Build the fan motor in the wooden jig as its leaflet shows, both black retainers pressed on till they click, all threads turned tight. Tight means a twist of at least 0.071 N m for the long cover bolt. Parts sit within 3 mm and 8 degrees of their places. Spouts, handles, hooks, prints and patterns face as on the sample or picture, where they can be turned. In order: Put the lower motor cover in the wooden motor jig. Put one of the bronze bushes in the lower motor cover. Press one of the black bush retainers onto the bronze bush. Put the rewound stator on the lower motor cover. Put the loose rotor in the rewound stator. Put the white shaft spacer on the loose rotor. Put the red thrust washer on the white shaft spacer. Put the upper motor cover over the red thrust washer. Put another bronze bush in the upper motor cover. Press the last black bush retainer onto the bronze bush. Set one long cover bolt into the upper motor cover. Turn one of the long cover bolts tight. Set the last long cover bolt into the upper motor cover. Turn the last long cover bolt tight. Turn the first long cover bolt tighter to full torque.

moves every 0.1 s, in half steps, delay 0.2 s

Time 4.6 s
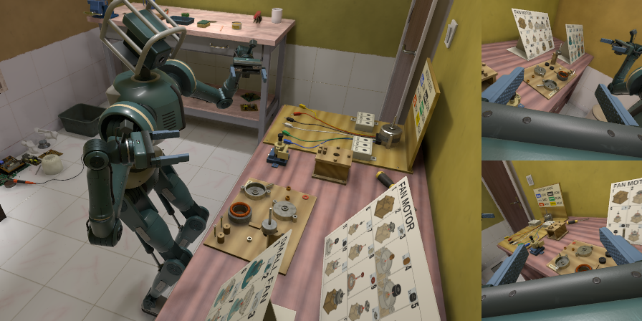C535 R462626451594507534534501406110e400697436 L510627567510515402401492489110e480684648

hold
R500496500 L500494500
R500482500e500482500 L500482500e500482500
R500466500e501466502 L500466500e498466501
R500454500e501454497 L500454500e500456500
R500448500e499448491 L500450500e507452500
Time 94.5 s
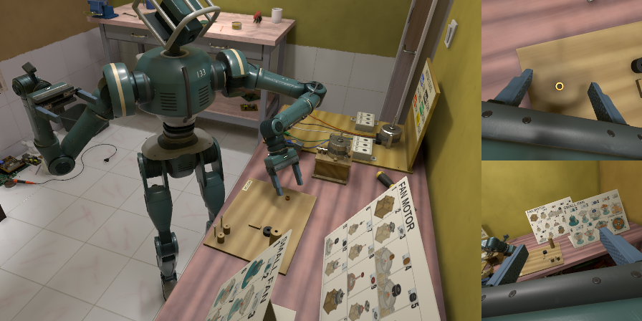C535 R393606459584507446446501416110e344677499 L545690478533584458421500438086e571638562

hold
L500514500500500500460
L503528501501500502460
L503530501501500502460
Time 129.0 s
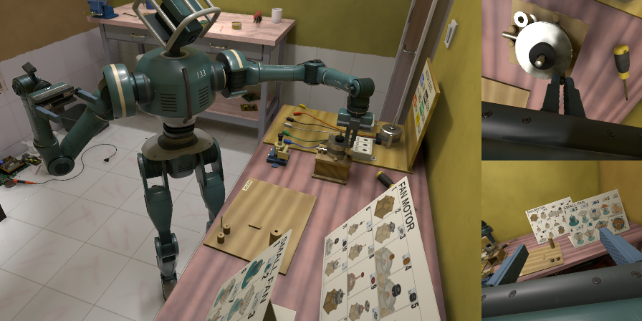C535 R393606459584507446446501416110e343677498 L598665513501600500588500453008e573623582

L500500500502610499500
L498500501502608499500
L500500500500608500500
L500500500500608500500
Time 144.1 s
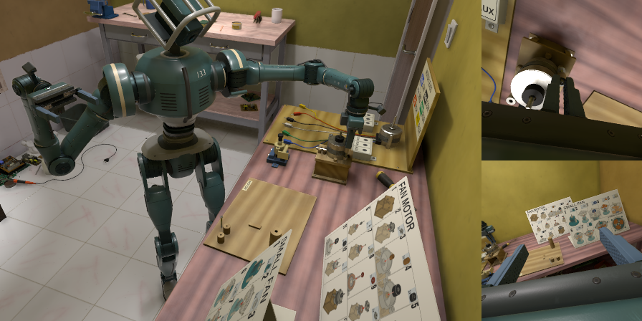C535 R393606459584507446446501416110e344677499 L598665512501600500462500408008e573623582

L500498500500608500500
L500498500500610500500
Re499500498 L500498500499608498500e499494503
L500500500499610498500
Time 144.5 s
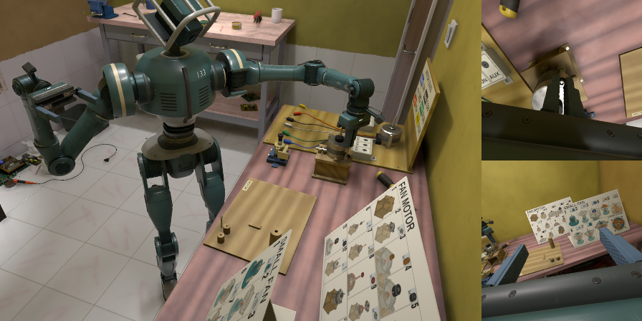C535 R393606459584507447446501416110e344677499 L598665513500600500410501457008e573624582

L500498500500608500500
L500498500502608499500
L500498500502610499500
L500498500500610500500
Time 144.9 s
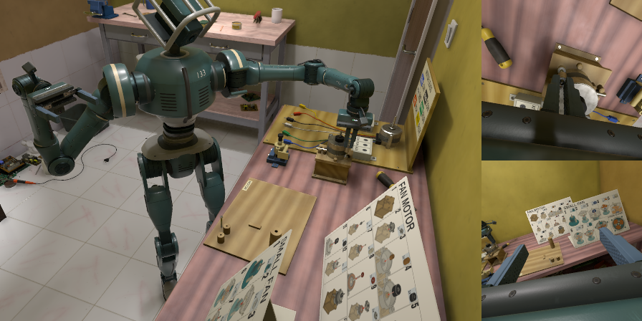C535 R393606459584507446446501416110e344677498 L598665513500600500407500537008e573623582

L500498500500608500500
L500498500499608498500
Re499500498 L500498500501610497500e499494503
L500498500502610499500
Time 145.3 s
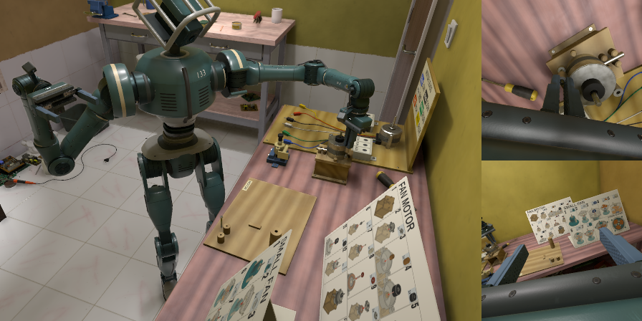C535 R393606459584507446446501416110e344677498 L598665513500600500475500597008e573624582

L500498500500610500500
L500498500500608500500
L498498501502608499500
L498498501502602499500
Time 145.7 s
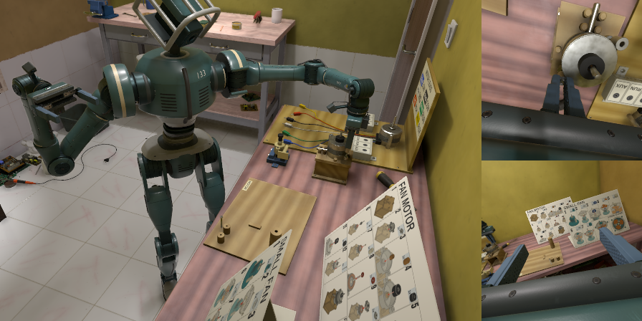C535 R393606459584507446446501416110e344677498 L598665512500600500547500589008e573623582

L500498500500564500500
L500498500500522500500
hold
hold
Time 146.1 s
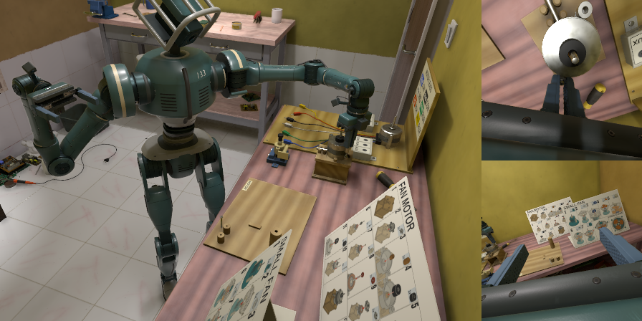C535 R393606459584507446446501416110e344677498 L598665513500600500588499548008e573623582

hold
hold
hold
L498496501
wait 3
L500498500500500500511
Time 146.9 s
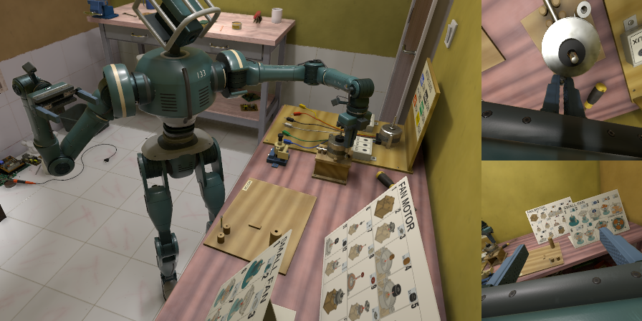C535 R393606459584507446446501416110e344677498 L598665513501600501588499547008e573623582

L500496500
hold
hold
L500494500
L500480500
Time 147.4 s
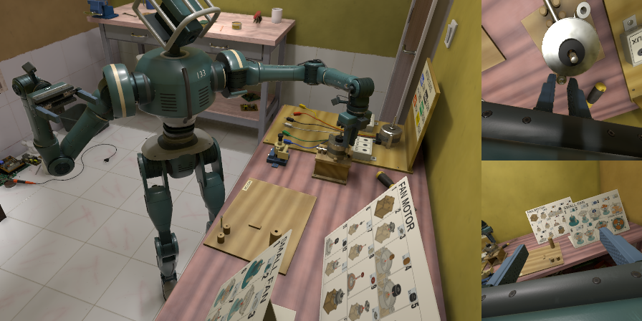C535 R393606459584507446446501416110e344677498 L598664513501600500588499547019e573623582

L489470493500482500500
L470466483500452500500
L449476468500428500500e500490481
L430498457500412500500e500490474
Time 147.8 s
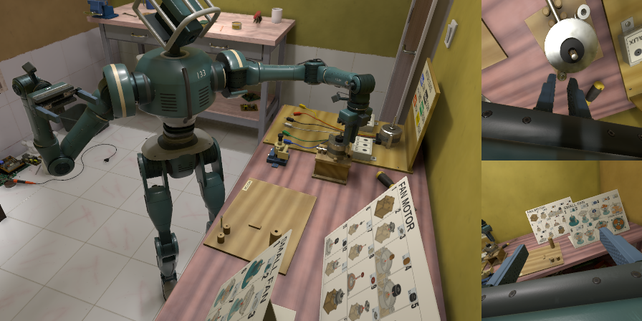C535 R393606459584507446446501416110e344677498 L597661512501600501585499552019e573622581

L419514450501406502500
L417518451499404503500
L416518449498404501500
L417520448501404502500
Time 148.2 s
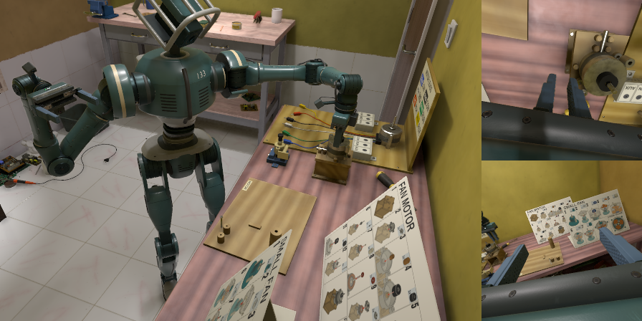C535 R393606459584507446446501416110e343677498 L581660502500600501530499595019e574621573

L417520448501404502500
L417520448498404501500
L419518450498404501500
L419518450500404500500
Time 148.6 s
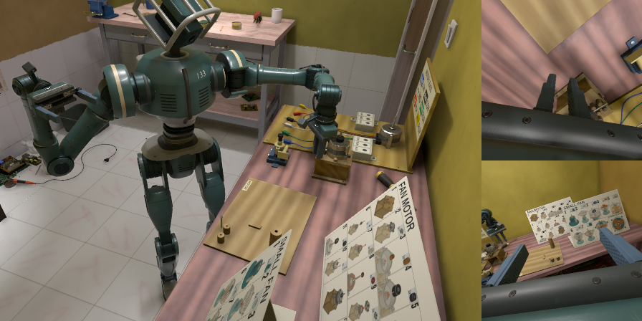C535 R393606459584507446446501416110e343677498 L564663492500600501467499594019e573622564

L419518450500406500500
L417520448498404501500e477502434
L417520448499402503500e473498432
L417518448501404502500e468502430
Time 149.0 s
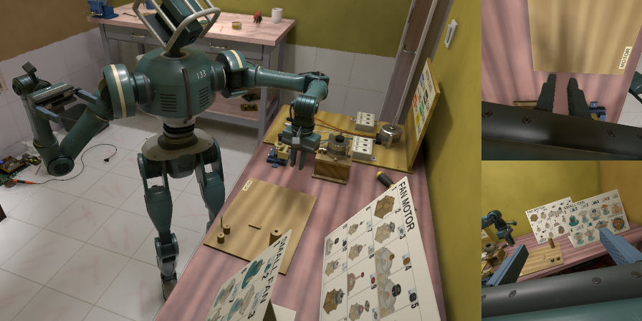C535 R393606459584507446446501416110e344677498 L544668479500600500409500541019e568624546

L419518450500404500500e462510432
L416518449500402500500
L419518450500406500500
L419520450500406500500
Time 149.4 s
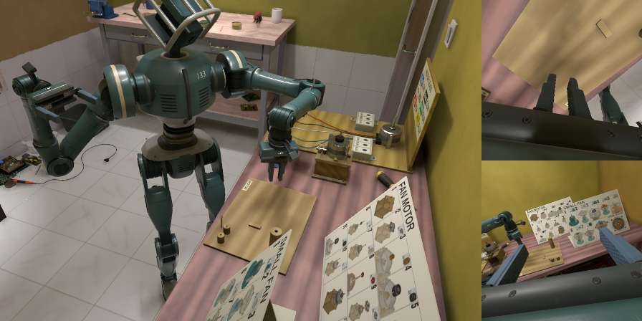C535 R393606459584507446446502416110e344677498 L528672468500600500402500478019e562625534

L417520448498404501500
L417518448500404500500
L420518449500406500500
L422518452500410500500
